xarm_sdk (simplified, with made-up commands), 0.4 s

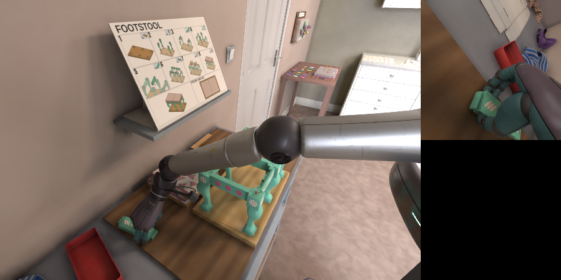R 738 119 30, 26 0 -96, 3 100 1, 33, tips 15 21 124, 24 70 126, 6 70 125, -10 40 59, -21 40 53. Base. Camera 408 422 659, 30 -78 -55, -93 -36 1
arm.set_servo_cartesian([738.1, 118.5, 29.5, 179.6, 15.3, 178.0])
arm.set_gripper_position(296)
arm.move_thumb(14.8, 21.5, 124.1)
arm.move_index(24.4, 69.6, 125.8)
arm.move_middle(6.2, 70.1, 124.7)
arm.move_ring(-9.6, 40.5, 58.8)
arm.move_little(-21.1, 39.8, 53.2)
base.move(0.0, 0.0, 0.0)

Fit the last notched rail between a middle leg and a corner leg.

arm.set_servo_cartesian([737.9, 115.5, 60.3, 184.0, 16.8, 176.1])
arm.set_gripper_position(165)
arm.move_thumb(16.8, 33.3, 122.1)
arm.move_index(22.5, 59.2, 123.8)
arm.move_middle(6.3, 65.0, 123.7)
arm.move_ring(-10.0, 41.9, 55.9)
arm.move_little(-21.2, 40.9, 51.5)
